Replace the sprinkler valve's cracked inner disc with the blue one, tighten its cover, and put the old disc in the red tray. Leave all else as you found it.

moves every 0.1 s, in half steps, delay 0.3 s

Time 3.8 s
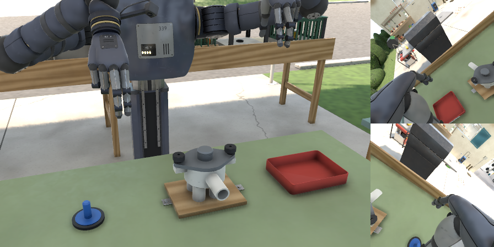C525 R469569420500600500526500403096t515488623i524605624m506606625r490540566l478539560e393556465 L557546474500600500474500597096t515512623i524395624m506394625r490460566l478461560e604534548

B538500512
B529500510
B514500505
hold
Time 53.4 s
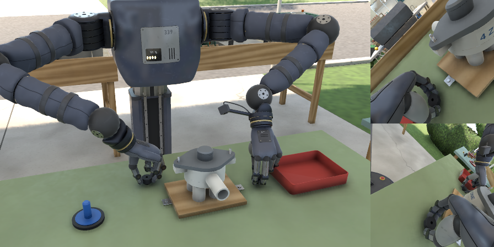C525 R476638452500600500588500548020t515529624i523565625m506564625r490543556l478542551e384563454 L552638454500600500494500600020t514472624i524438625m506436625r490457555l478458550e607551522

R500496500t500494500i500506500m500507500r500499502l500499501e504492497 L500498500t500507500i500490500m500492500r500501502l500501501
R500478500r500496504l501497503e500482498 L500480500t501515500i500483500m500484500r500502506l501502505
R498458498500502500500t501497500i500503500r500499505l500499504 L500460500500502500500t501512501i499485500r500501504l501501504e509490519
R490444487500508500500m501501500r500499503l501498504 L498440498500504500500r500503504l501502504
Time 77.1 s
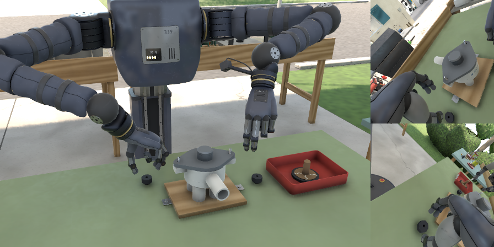C525 R476629452500600500588500548047t515516624i523578625m506577625r490540566l479539559e383558455 L546610451499600500518500598047t515485624i524422626m506422625r490460566l478461559e609544529

L513546506500482500500
L507522503
hold
L500500500
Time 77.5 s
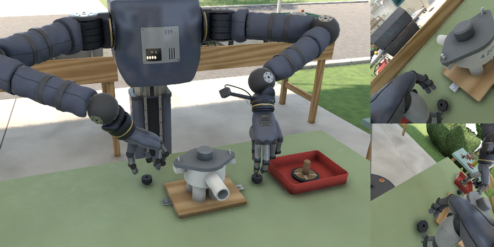C525 R476629452500600500588500548047t515516624i523578625m506577625r490540566l479539559e383558455 L551627454500600501496499600047t515485624i524422626m506422625r490460566l478461559e609552529

hold
R500502500t500504500i500496500m500496500 Lt500495500i500505500m501504500
R500512500t500505500m500495500 Lm501505500
R498524500i500496500 L500502500t500495500i500506500
R498532500t500504500i500496500m500495500 L500510500t500495500i500506500m500505500
R500534500t500503500i500496500m500495500 L500522502t500496500i500506500m500505500
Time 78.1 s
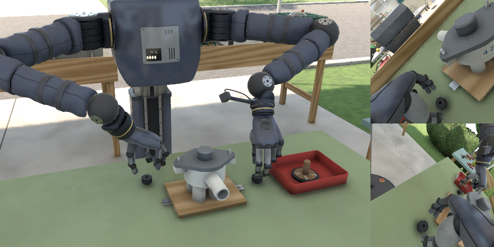C525 R476629452500600500588500548046t515516624i523577625m506577625r490540566l479539559e383558455 L552629454500600500494500600046t515484625i524423626m506423625r490460566l478461559e609554528

R500528500t500503500i500496500 L500532502t500496500i500506500m500505500
R500518500t500503500i500496500m500495500 L500534502t500495500i500506500m500505500
R500508500t500503500i500496500m500496500 L500526502t500495500i500506500m500505500
R500502500t500503500i500496500m500495500 L500518500t500495500i500506500m500505500
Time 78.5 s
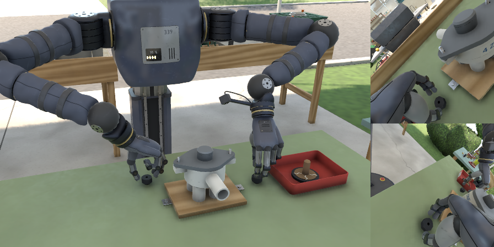C525 R476635452500600500588500548034t515521624i523572625m506570625r490540566l479539559e384562455 L552631454500600500494500600033t515478625i524431626m507430625r490460566l478461559e609556528

Rt500504500i500496500m500495500 L500510500t500499500i500502500m500501500
Ri500496500m500495500 Lt501488497i499505498m499504498r500500499l500500499
Rt499499500i500496500m500501500 Lt502477492i498510496m499508496r500500497l501500497
R500496500t499501500i501500500m500499500 Lt503470489i498514495m499512495
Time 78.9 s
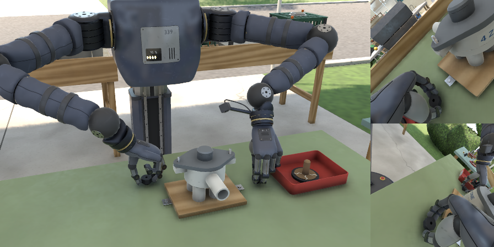C525 R476638452500600500588500548026t515525624i523567625m506565625r490540566l479539559e384563454 L552637454500600500494500600024t515474625i524437626m507435625r490460566l478461559e609559527

R500480500t501512498i500496499m500495498r500501499l500500499 Lm500512495r500500497
R502460498500498500500t502523493i499492497m500489495r500500497l500500498 L500498500i498515495m500513495r500500497l501499497
R507444493500488500500t502521494m500490496l501500497 L500482500e500484498
R516436487500478500500t502520494i498490497m499488496r500500497 L498462498500498500500r500500497
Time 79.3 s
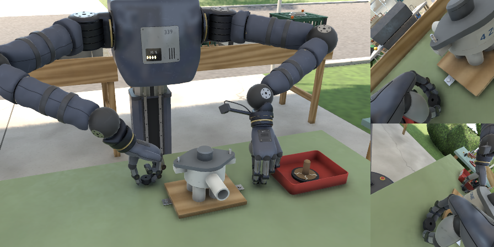C525 R476637452500600500588500548025t515524624i524564626m506564626r490540566l479539559e384563455 L552638454500600500494500600021t515472624i524437625m506435625r490460563l479461557e609559527

R523446482500470500500r500500497l501501497 L493440495500490500500r500500497l500500498
R527458479500466500500r500500497e545482476 L487430494500480500500
R527462479500464500500m500489495r500500497l500500498 L480434491500472500500
R525464478500462500500r500500497l500500498 L476444488500466500500r500499498l500499498
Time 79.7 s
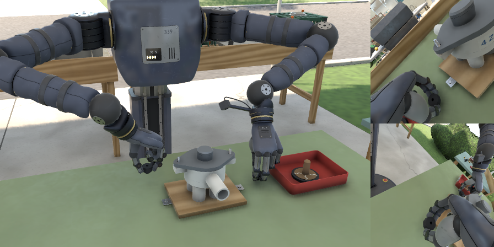C525 R478626451500600500583500555021t515527624i524564625m507563625r490540563l479539557e386559453 L552634454500600500494500600020t515471624i525437625m506435625r490460560l479460554e609556527

R527464477500462500500 L473450486500464498500e473472446
R527464477500464500500 L474450488502464498500e471474446
R527464479500464502500r499501498l500501498 L474448488500464500500t504473490r499499499l500499499e467476449
R527464479500464502500 L474450488500464500500e463474449
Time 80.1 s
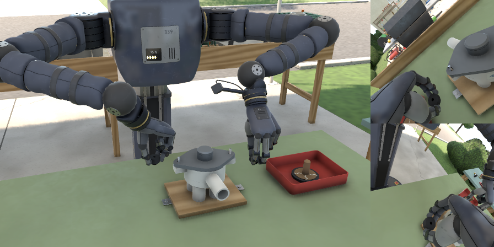C525 R484617446500600500565500576021t516527624i524564625m506562626r491540559l479539554e397556448 L548620452499600500474500596020t515471624i525437625m506435625r490460558l479460553e606552522

R527462479500464500500 L475450486500464500500
R527462477500462500500 L473452486502464500500r500498499
R527464479500462500500r500502499l500501499e572480494 L471454486502464500500
R527466479498464500500t501522493i498489497e569476499 L469460485500466500500
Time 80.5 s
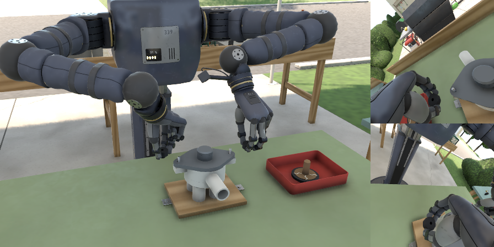C525 R490609441500600500541500591021t516527624i524564625m506562626r490541557l479540552e410554444 L542608450500600500448500586020t515471624i525437625m506435625r490459556l478459551e599546510

R525474480498466500500e567484501 L465482483500468500500
R523486482500468500500e563492504 L465508485500470500500e448494456
R516508487500480500500r500501500 L478524487500482500500e461488470
R505528495498492500500 L491534495e479500485
